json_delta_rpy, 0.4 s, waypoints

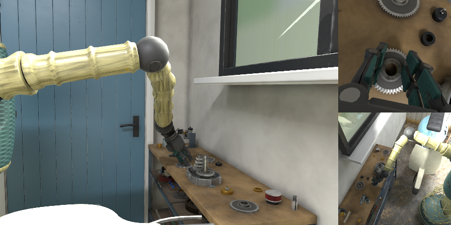R 924 -226 37, 59 -5 -81, -9 -100 0, 37. Base. Camera -21 -1199 401, 65 76 -9, 76 -65 2

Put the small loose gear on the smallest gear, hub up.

{"arm": {"position": {"x": -1.1, "y": -6.0, "z": 37.6}, "rotation": {"roll": -0.2, "pitch": -0.2, "yaw": -0.8}, "grip": 0.23}, "base": {"forward": 0.1, "left": 0.0, "turn_left": 0.0}}
